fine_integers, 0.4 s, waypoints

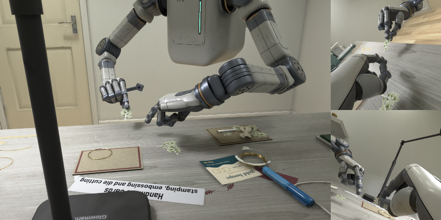R 406 3 61, 44 80 -41, 32 28 90, 0, tips 15 39 124, 17 50 125, 7 44 66, -10 40 59, -21 40 53. L 419 160 26, 8 -30 -95, -26 91 -31, 0, tips 33 -78 95, 29 -110 122, 6 -41 64, -10 -38 59, -22 -37 55. Camera 904 551 296, -73 -60 -32, -63 78 -2
40599,270,6123,7935,23537,15849,0,1479,3925,12423,1678,5019,12527,659,4374,6625,-953,4033,5913,-2119,3996,5334,41864,16049,2590,-4197,30393,-4863,0,3299,-7798,9472,2899,-10972,12153,575,-4055,6364,-988,-3769,5871,-2204,-3737,5457

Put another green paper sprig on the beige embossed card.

46530,4370,7265,10175,25526,14062,0,1506,4642,12208,1844,4441,12267,659,4474,6425,-964,4068,5879,-2074,4008,5302,45026,20865,3033,-53,31083,-4737,0,3298,-7791,9469,2903,-10967,12156,575,-4057,6355,-992,-3774,5865,-2171,-3771,5509
